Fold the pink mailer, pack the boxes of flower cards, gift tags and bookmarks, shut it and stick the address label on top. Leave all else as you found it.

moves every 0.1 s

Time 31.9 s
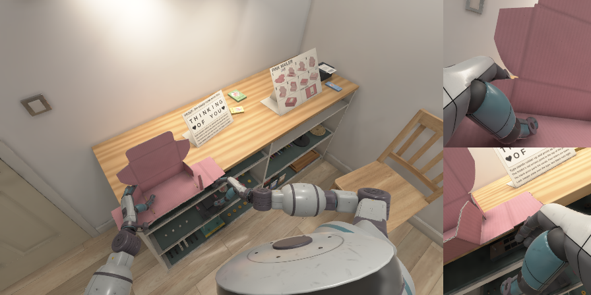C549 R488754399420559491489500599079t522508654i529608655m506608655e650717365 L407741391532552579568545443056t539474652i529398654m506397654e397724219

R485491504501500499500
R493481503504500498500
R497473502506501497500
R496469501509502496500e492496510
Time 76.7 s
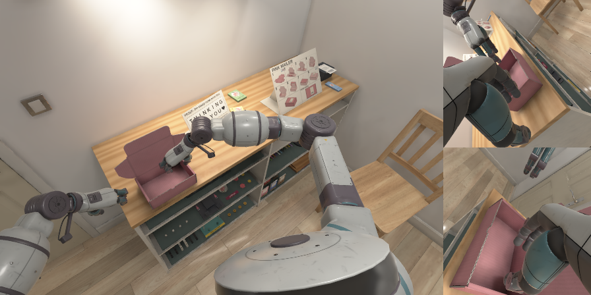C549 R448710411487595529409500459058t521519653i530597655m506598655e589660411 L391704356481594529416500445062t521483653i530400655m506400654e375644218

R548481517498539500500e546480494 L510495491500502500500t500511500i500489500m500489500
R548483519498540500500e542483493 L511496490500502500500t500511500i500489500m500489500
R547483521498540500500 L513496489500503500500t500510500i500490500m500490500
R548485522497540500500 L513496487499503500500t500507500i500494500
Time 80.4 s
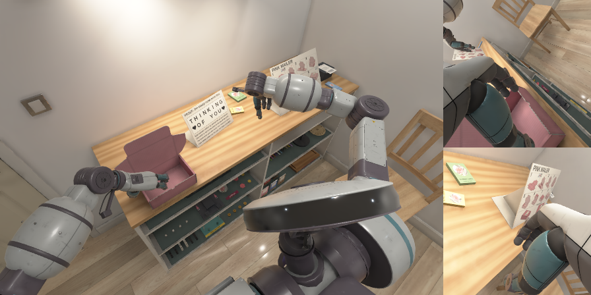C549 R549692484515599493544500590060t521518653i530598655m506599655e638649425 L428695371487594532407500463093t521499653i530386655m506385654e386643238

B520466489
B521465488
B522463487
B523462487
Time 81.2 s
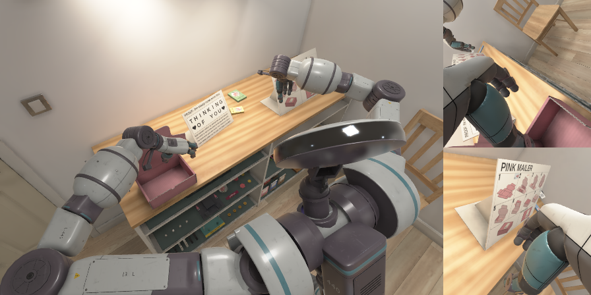C549 R582692516515599492551500586060t521518653i530598655m506599655e666649451 L453695412490594533405500470093t521499653i530386655m506385654e401643283

B525458486
B525458485
B525457485
B526457485
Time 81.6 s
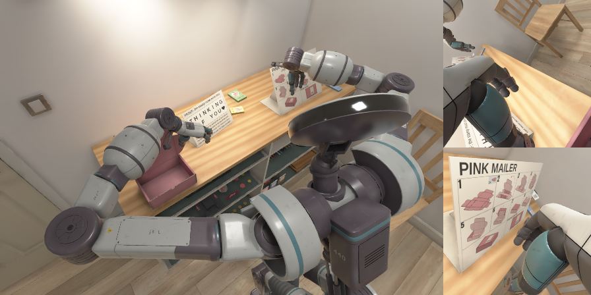C549 R602692533514599491555500584060t521518653i530598655m506599655e683649465 L468695435491594533403500474093t521499653i530386655m506385654e411643308

B526457485
B525458485
B524459486
B524459486
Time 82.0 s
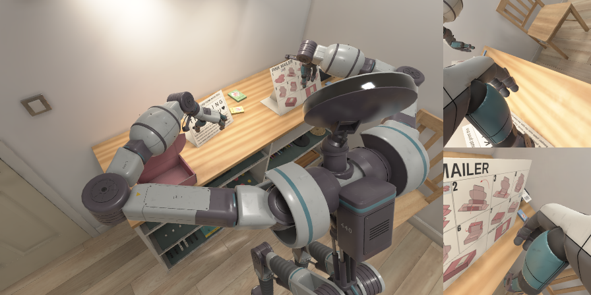C549 R622692549514599490558500581060t521518653i530598655m506599655e700649477 L484695457492594533402500478093t521499653i530386655m506385654e422643333

B524459486
B524460486
B523462487
B523463487
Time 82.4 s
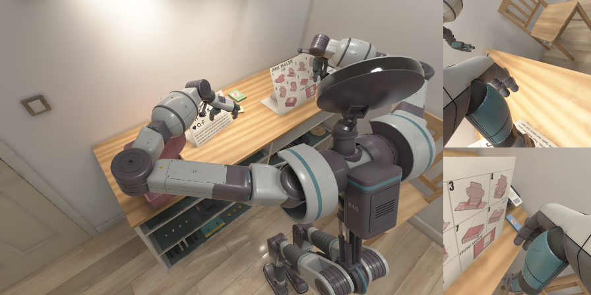C549 R642692564513599490561500579060t521518653i530598655m506599655e717649489 L501695477494594534402500482093t521499653i530386655m506385654e433643355

B522464487
B521465488
B519467489
B519468489
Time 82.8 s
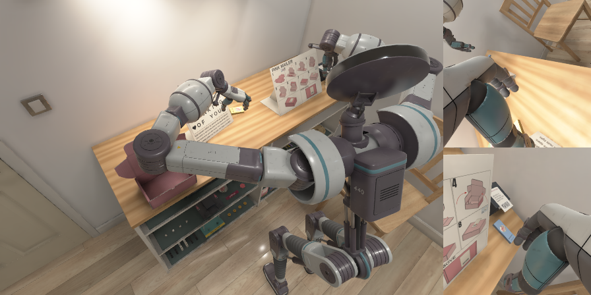C549 R659692576513599489564500577060t521518653i530598655m506599655e732649498 L515695494495594534401500486093t521499653i530386655m506385654e444643375

B518470490
B517472490
B515475491
B514477492
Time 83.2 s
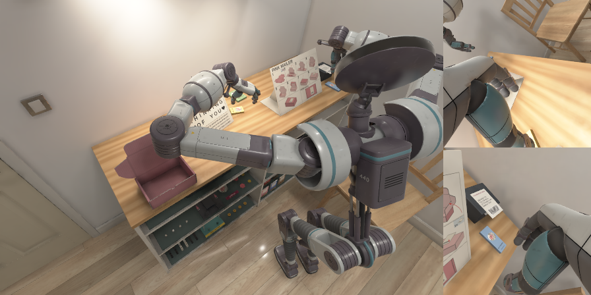C549 R674692585513599489566500575060t521518653i530598655m506599655e745649506 L528695508496594534401500488093t521499653i530386655m506385654e453643390

B513479493
B511481493
B510483494
B509486495
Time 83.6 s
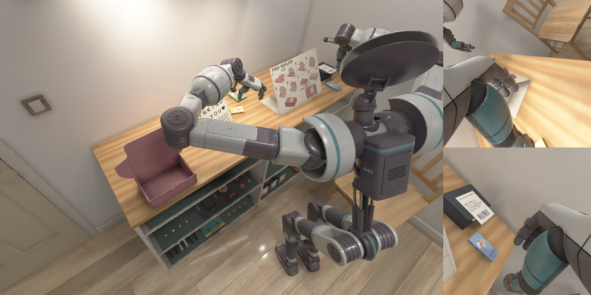C549 R685692591513599489568500574060t521518653i530598655m506599655e753649510 L537695517497594534400500490093t521499653i530386655m506385654e459643401

B507488496
B505491497
B504494498
B503496499
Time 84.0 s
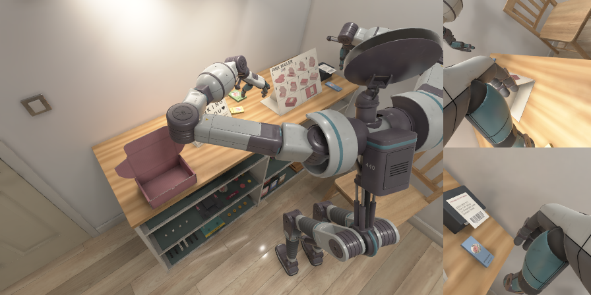C549 R690692594512599489568500573060t521518653i530598655m506599655e758649513 L541695521497594534400500491093t521499653i530386655m506385654e463643406

hold
R499500500
hold
hold
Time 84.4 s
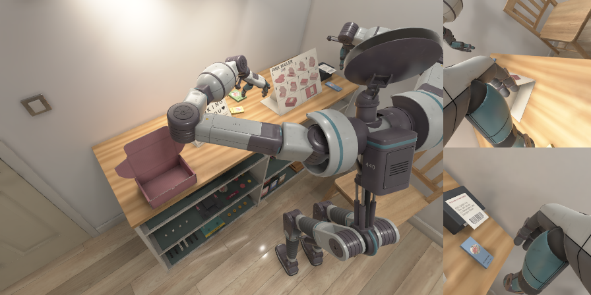C549 R690692595513599489568500573060t521518653i530598655m506599655e758649513 L541695522497594534400500491093t521499653i530386655m506385654e463643407

hold
hold
R503506504502501501500 L498501513498496499500
R506511507503501503500 L494502526497491498500
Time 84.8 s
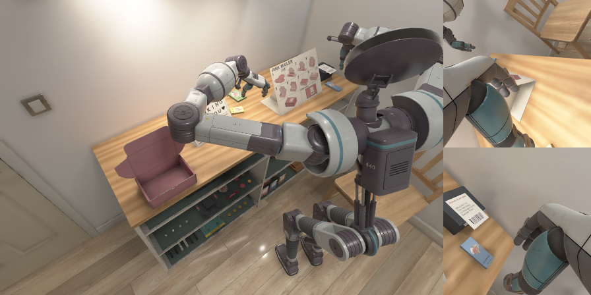C549 R690692595512599490569499573060t521518653i530598655m506599655e758649513 L541695523497594533401500489093t521499653i530386655m506385654e463642408

R508515509504502504500 L492503540495487497500
R508515509504502504500 L491503548494484497500e509491536
R508518511505502504500 L490503552494483497500e511489539
R509522512505502504500 L488503553494482497500e512490538
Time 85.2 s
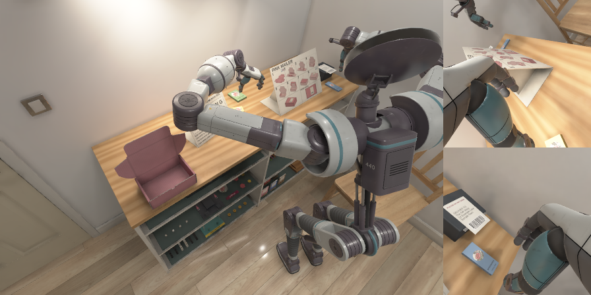C549 R693699599506600495571499571060t521518653i530598655m506599655e761652511 L537697541495597524405503469093t521499653i530386655m506385654e467640422

R510524512506503504500 L488503553494482497500e514491539
R509523513506503505500 L488504553495482497500e515493538
R506526512505502504500 L488509551495483498500e516497538
R502525511504501503500 L487513550495484498500e517500537
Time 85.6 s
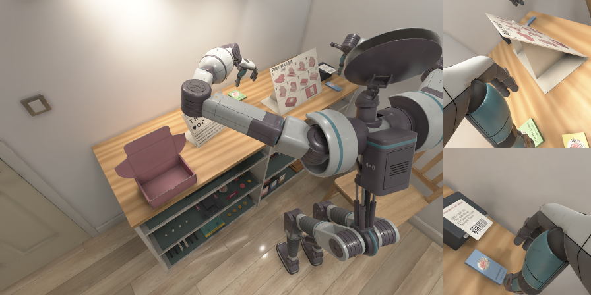C549 R696709605501600502573498568060t521518653i530598655m506599655e764657509 L532699562495599513416503446093t521499653i530386655m506385654e473637438

R499526510503501502500 L486522545496488498500e516505534
R499527510502501502500e499505501 L485534537498491499500e514513529
R498519509e498505502 L486540529500494500500e511518521
R497515506 L487544520e508520518
